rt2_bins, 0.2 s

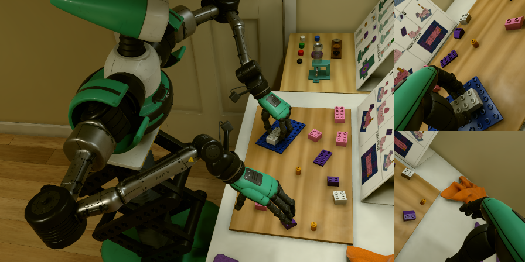R 462 -313 942, 1 0 -100, 100 0 1, 96, tips 15 -12 123, 21 106 124, 4 106 125, -13 107 122, -28 104 102. L 442 110 800, 0 -1 -100, -89 45 -1, 26, tips 15 -25 124, 23 -66 125, 5 -65 125, -10 -42 56, -22 -42 51. Base. Camera 578 -957 1743, -27 72 -64, 96 24 -14

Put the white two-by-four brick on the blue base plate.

0 128 128 128 128 128 128 0 128 128 128 128 128 128 128 128 128 128 128 128 128 128 128 128 128 121 128 128 128 226 128 128 128 128 128 128 128 128 128 128 128 128 128 128 128 128 128 128
